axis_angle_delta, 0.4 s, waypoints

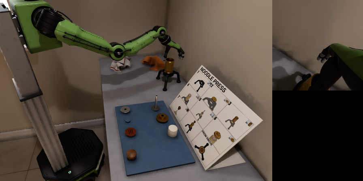R 734 -347 188, 7 -3 -100, 91 -40 8, 90, tips 17 -9 123, 21 96 126, 4 95 125, -13 96 121. Base. Camera -129 -1072 701, 49 65 -58, 80 -60 0

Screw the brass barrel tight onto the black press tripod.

position: 2.7 -0.1 0.0; rotation: -0.10 -0.26 0.96 2.2; gripper: 7.6; thumb: -0.1 1.4 0.2; index: 0.0 0.0 0.0; middle: 0.0 0.0 0.0; ring: 0.0 0.0 0.0
base: 0.0 0.0 0.0
